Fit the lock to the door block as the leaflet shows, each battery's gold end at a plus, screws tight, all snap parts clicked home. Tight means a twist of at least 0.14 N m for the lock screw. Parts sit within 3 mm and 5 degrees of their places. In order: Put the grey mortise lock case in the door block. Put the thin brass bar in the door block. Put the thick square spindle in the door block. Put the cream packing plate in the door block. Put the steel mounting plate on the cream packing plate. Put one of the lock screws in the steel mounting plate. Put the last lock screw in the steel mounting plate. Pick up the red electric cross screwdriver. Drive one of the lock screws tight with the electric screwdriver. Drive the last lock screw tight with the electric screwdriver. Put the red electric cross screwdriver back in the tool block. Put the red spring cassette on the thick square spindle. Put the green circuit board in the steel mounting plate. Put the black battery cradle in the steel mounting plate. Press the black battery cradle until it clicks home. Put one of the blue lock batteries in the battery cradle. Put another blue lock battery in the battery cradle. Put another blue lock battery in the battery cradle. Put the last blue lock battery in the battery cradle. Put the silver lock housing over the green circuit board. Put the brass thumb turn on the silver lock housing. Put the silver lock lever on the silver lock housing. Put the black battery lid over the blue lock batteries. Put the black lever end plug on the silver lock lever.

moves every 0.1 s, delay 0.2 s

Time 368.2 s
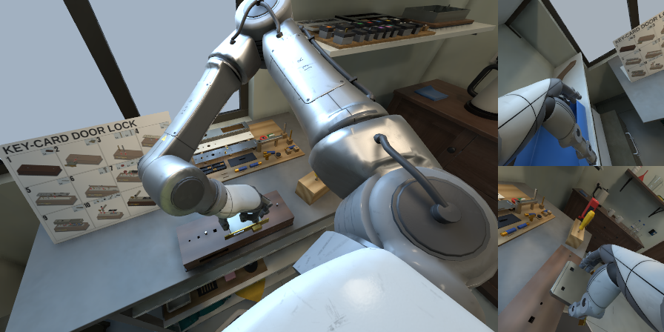C546 R499611304500600501592500540074t511507634i526597635m507598635r489547560e507525357 L350549216500600500563500422104t509510633i525388635m507387635r489387631e385553129 E461546

R482528457t503542492i499479499m500478497
R482532463t503542492e455532471
R484532475t503542492
R488528489t503541492i498479499
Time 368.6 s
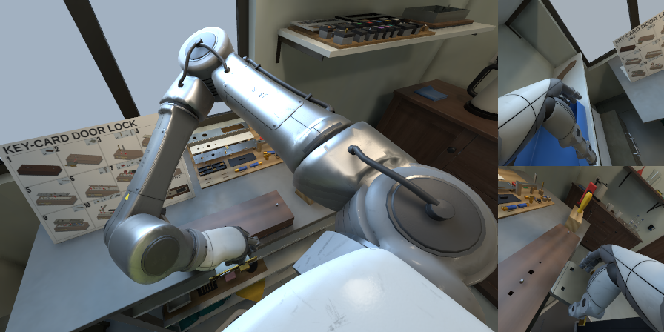C546 R492623287501600501592499540074t511507634i526597636m507598635r489547560e484538346 L350549216500600500563500422104t509510633i525388635m507387635r489387631e385553129 E461546

R493521497499501501500t503543491m499477496
R497515500t503543491i498478499
R500508500t503544491
Rt503543491
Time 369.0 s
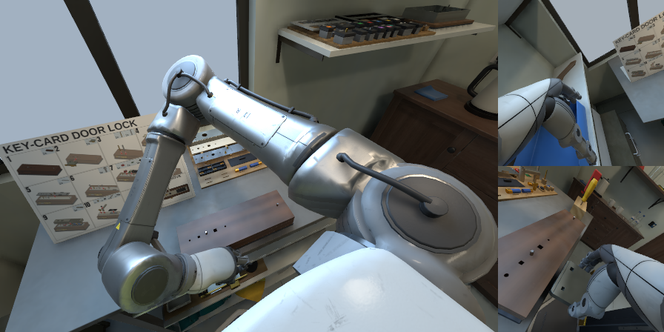C546 R488633284500600500592500539074t511507634i526597636m507598635r489547560e480546343 L350549216500600500563500422104t509510633i525388635m507387635r489387631e385552129 E461546

Rt503542492
Rt503542492i498479499m499478497
Rt503542492
Rt503541492
Rt503541492
R501499500t504544491i498478499m499477496
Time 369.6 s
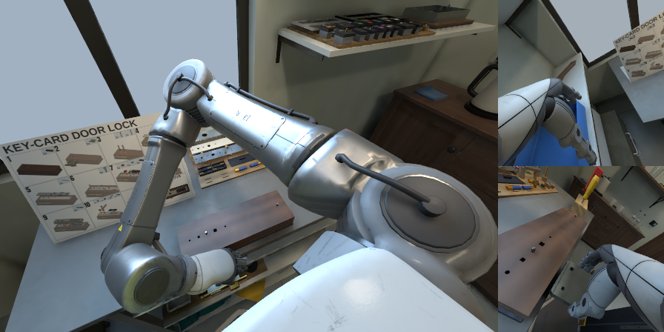C546 R487634284500600500592500539074t511507634i526597636m507598635r489547560e480547343 L350549216500600500563500422104t509510633i525388635m507387635r489387631e385553129 E461546

Rt504544491
Rt504544491
Rt504543491
Rt504542492
Rt504542492i498479499m499478497
R501499500500502500500t504542492
R501499501500504500500t504541492
R500499501500505500500t504541492
R499499502501504500500t504543491i498478499m500477496
R499498503t504544491
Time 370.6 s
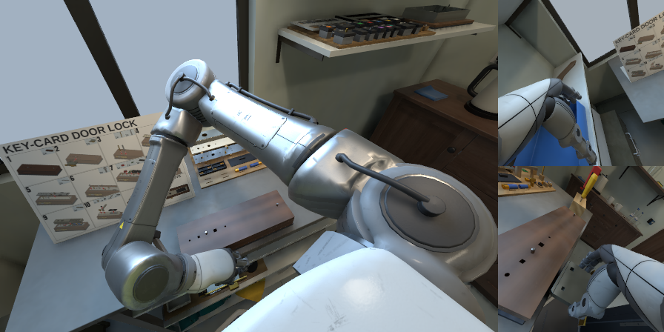C546 R487634284500600500594500535074t511507634i526597635m507598635r489547560e481547344 L350549216500600500563500422104t509510633i525388635m507387635r489387631e385553129 E461546

R500498504t504544491
R500498504t504543491
R500497503t504542492
R500497503t504542492m499478497
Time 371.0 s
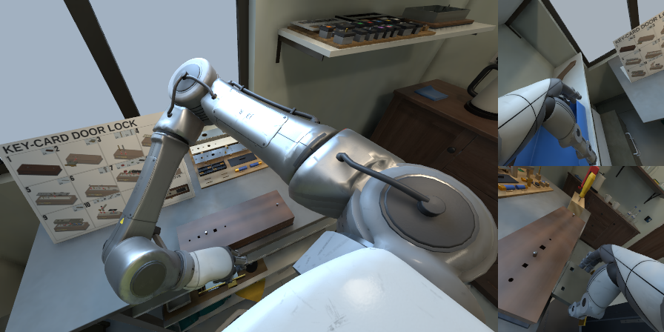C546 R486634286500600500594500533074t511507634i526597636m507598635r489547560e482546345 L350549216500600500563500422104t509510633i525388635m507387635r489387631e385553129 E461546

R500498503t504542492i498479499
R500500502t504541492
R500502501t504543491i498478499m500477496
R500503502t504544491
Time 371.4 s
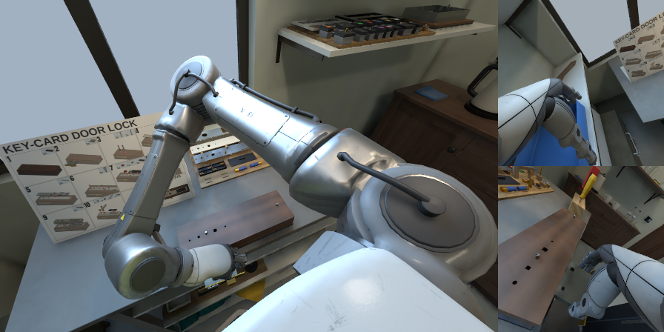C546 R486634287500600500594500534074t511507634i525597635m507598635r489547560e483546345 L350549216500600500563500422104t509510633i525388635m507387635r489387631e385553129 E461546

R500503502t504544491i499477499
R500501501t504544491i499478499
R500499500t504544491m499477496
R499497500t504543491i498478499
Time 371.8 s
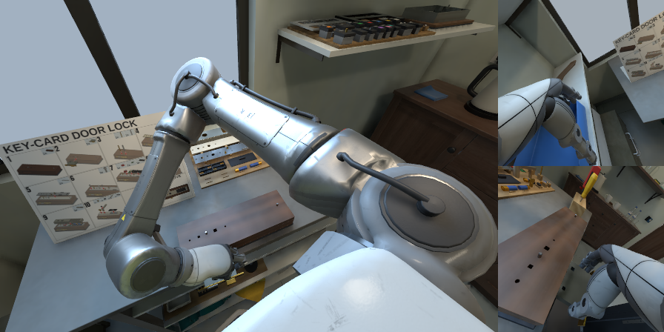C546 R485635287500600500594500533074t511507634i526597635m507598635r489547560e483547345 L350549216500600500563500422104t509510633i525388635m507387635r489387631e385553129 E461546

R499497501499499500500t504542491
R499497502499498500500t504542492m499478497
R501498502500497500500t504542492i498479499
R501498503500496500500t504541492
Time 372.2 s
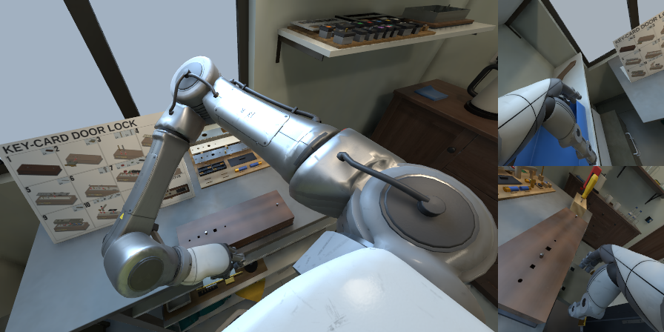C546 R485634288500600500594500535074t511507634i526597635m506598635r489547560e483546346 L350549216500600500563500422104t509510633i525388635m507387635r489387631e385553129 E461546

R501498504500497500500t503541492m500478497
R501499507t503541492
R500499507t503541492
R500499505t503541492
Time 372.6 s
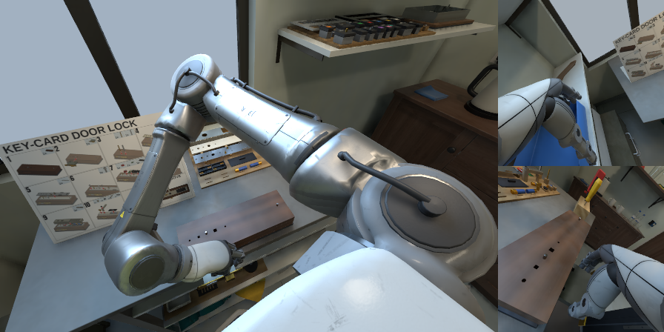C546 R485634290500600500592500538074t511507634i526597635m507598635r489547560e484545346 L350549216500600500563500422104t509510633i525388635m507387635r489387631e385553129 E461546

Rt504543491
Rt504544491i498479499
Rt504544491
R502499500t502533496i499484500m500483498
Rt501511500i500495500m500494500
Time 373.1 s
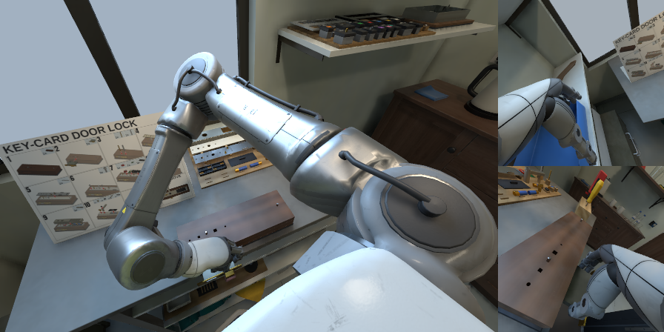C546 R484634291500600500592500538074t511507634i526597635m507597635r489547560e484545347 L350549216500600500563500422104t509510633i525388635m507387635r489387631e385553129 E461546

Rt500499500i500501500m500501500
hold
Ri500501500m500501500
Rt500501500i500501500m500501500
Rt500499500i500503500m500503500
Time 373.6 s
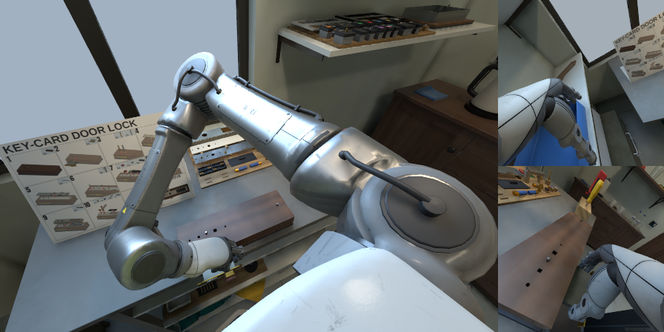C546 R484634291500600500592500538079t511504634i526598635m507599635r489547560e484545347 L350549216500600500563500422104t509510633i525388635m507387635r489387631e385553129 E461546

Rt499495500i500506500m500506500r500499503
Rt498490499i500509500m500509500r500499506
Rt499493500r500499506
Rt500498500m500503500r500499506
Ri500499500m500499500r500498505
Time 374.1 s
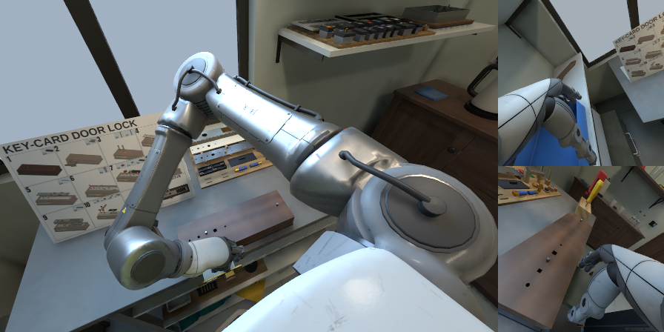C546 R484634291500600500592500538094t510496633i526607635m507607636r489546565e484545347 L350549216500600500563500422104t509510633i525388635m507387635r489387631e385553129 E461546

Rt500502500i500498500m500498500
Ri500497500m500497500r500499502
hold
R501494500i500498500m500498500
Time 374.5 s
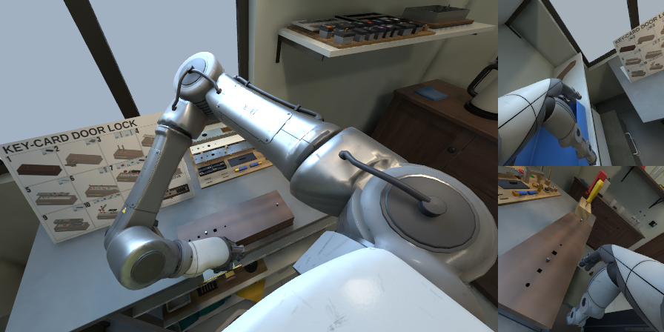C546 R484634291500600500592500538093t510497633i526606635m507607636r489543571e484545347 L350549216500600500563500422104t509510633i525388635m507387635r489387631e385553129 E461546

R501488500
R501485500
R501486498501499501500
R498492488505499502500
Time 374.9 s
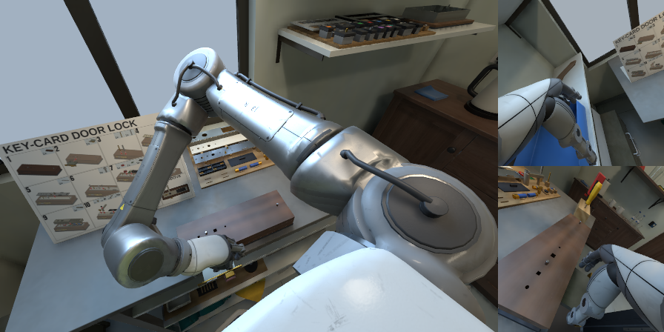C546 R484630291500600500592500538091t510497633i526604636m507605636r489543571e485542347 L350549216500600500563500422104t509510633i525388635m507387635r489387631e385553129 E461546

R494498477510500504500
R491502472513501506500
R491503471514500507500
R492505468515500507500
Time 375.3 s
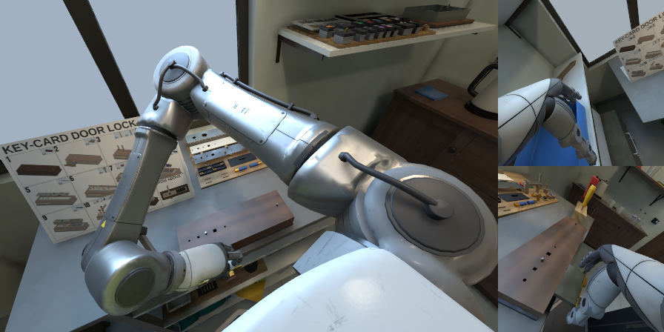C546 R481628284495599512592500538091t510497633i526604636m507605636r489543571e473541336 L350549216500600500563500422104t509510633i525388635m507387635r489387631e385553129 E461546

R492508467515500507500
R495513478509500505500
R498515493e493517488
R500511504e504516508
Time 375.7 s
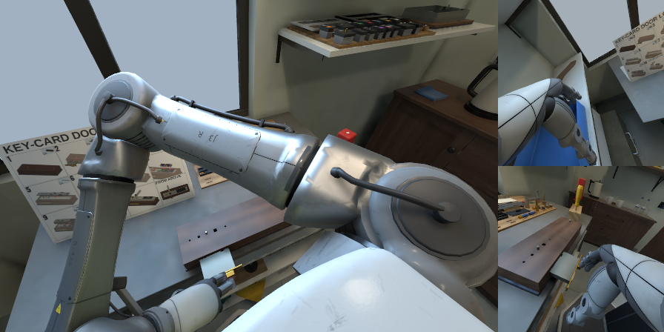C546 R478632273486594532592500539091t510497633i526604636m507605636r489543571e459545315 L350549216500600500563500422104t509510633i525388635m507387635r489387631e385552130 E461546

R499506508e506512511
R496502512e507504512
R494500515e508499514
R492499519
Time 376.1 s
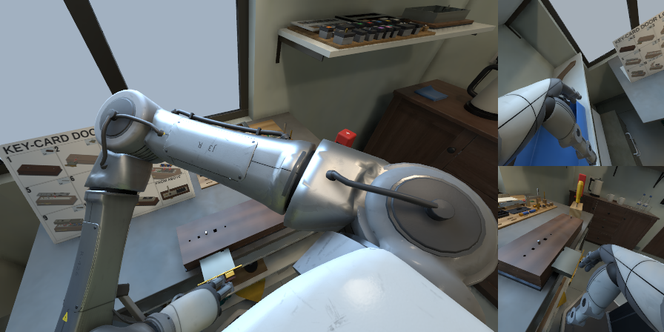C546 R476636275486594531592501538092t510497633i524605635m507605636r489543571e461550319 L350549216500600500563500422104t509510633i525388635m507387635r489387631e385553129 E461546

R492500520
R493499519
R495499515
R496499511i501500500
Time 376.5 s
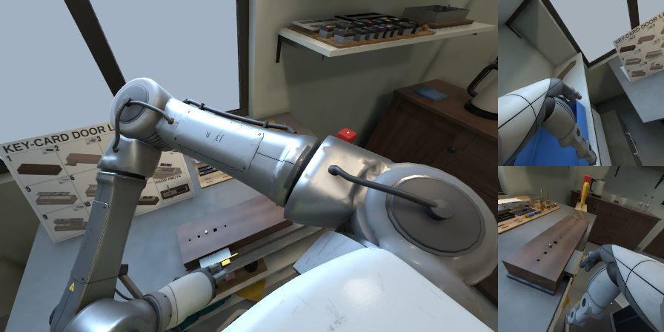C546 R473635283486594531592501538091t510497633i525605635m507605636r489543571e464547325 L350548216500600500563500422104t509510633i525388635m507387635r489387631e385552130 E461546

R498499507
R499499505
R499500504i502500500
R500500502
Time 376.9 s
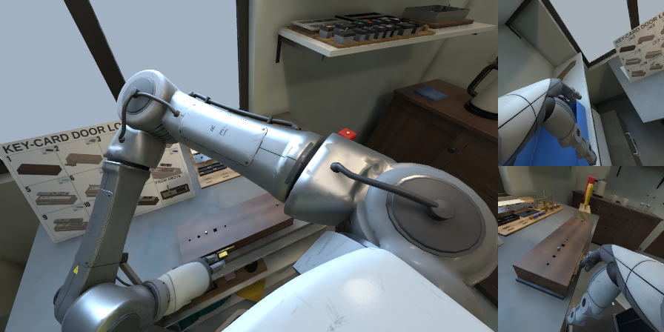C546 R471635287486594531592501538091t510497633i525605635m507605636r489543571e466545328 L350549216500600500563500422104t509510633i525388635m507387635r489387631e385552130 E461546

hold
R503499497i503499500
R505498493
R504498494
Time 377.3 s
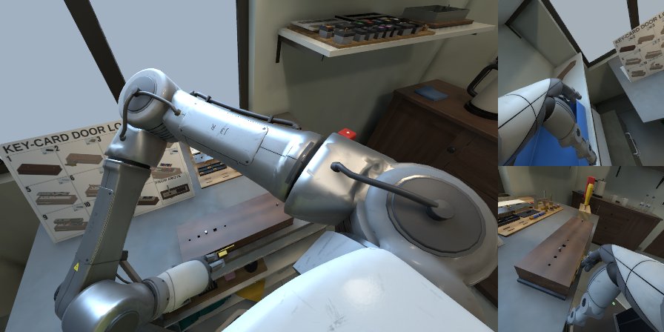C546 R471635287486594531592501538091t510497633i526605635m507605636r489543571e466545328 L350549216500600500563500422104t509510633i525388635m507387635r489387631e385552130 E461546

Ri499500500
R502499499
hold
hold
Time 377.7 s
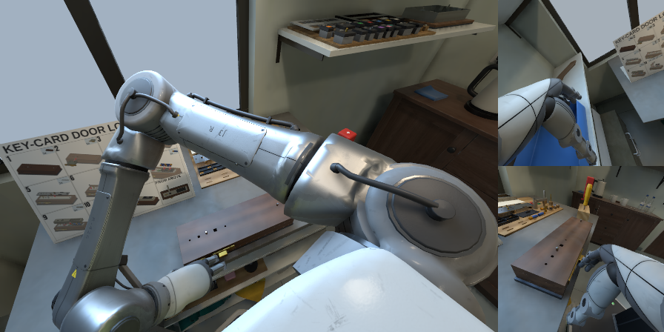C546 R472635285486594531592501539091t510497633i526604635m507605636r489543571e465546326 L350549216500600500563500422104t509510633i525388635m507387635r489387631e385552130 E461546

R501494500
R501488499
R501482499
R501481500
R501487500
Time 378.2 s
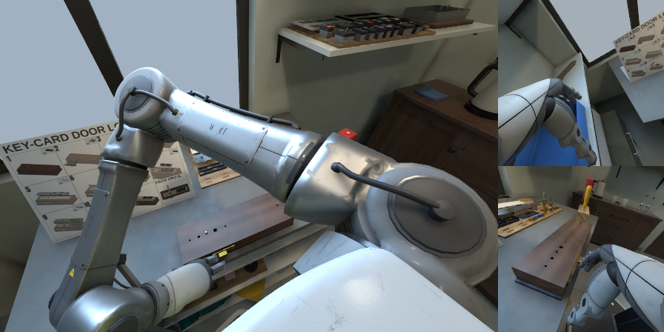C546 R472631285486594531592501539091t510497633i526604635m507605636r489543571e466543327 L350549216500600500563500422104t509510633i525388635m507387635r489387631e385552130 E461546

R501495500
hold
hold
Ri499501500m500499500
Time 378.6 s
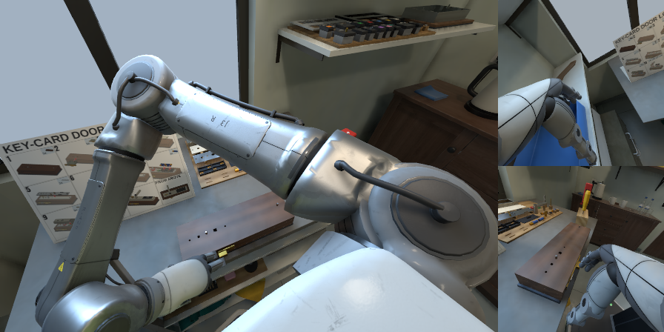C546 R472627285486594531592501539091t510497633i526604635m507605636r489543571e466540327 L350549216500600500563500422104t509510633i525388635m507387635r489387631e385552130 E461546

Rt500499500i497503500m499485498
Rt499496500i494505500m498457481
Rt499494500i492506499m499450461
Rt499494500m501463450
Ri496502499
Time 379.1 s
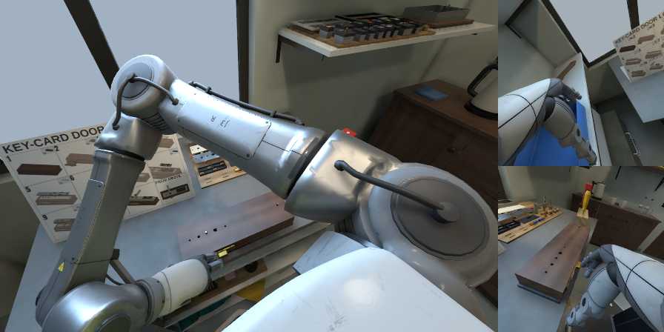C546 R472627285486594531592501539077t509493633i520610635m505562616r489543571e466540327 L350548216500600500563500422104t509510633i525388635m507387635r489387631e385552130 E461546

hold
Rm500499496
hold
R502498501t501506501i500493501
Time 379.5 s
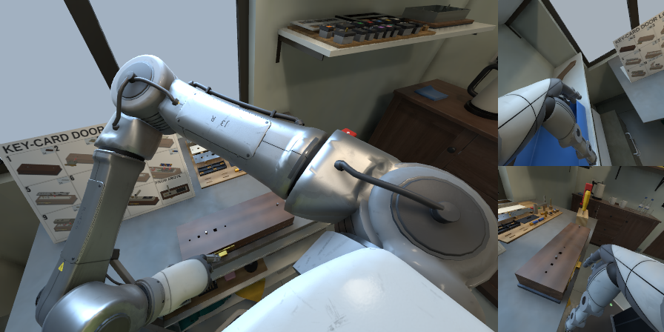C546 R472627285486594531592501539074t509490633i516612634m506547581r489543571e466540327 L350549216500600500563500422104t509510633i525388635m507387635r489387631e385552130 E461546

R504494505t501509501i500489501
R507489511500500499500t502511501i500488501
R513487521499500499500t502510500i500489500
R519487531498500499500t502510500i500490500
R525488541498501498500t502510500i500490500
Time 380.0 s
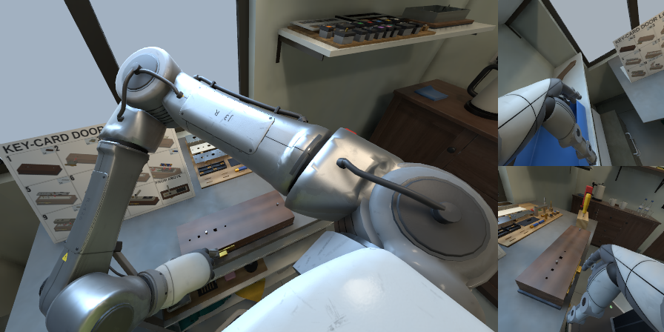C546 R475623290487594530592501539054t511502634i516598635m506547581r489543571e471536332 L350549216500600500563500422104t509510633i525388635m507387635r489387631e385552130 E461546

R528488546498501498500t502511500i500490500
R529490548497501498500t502511500i500489500
R529491549497500497500t502510500i500489500
R529492549498500497500t501509500i500489500e558481529
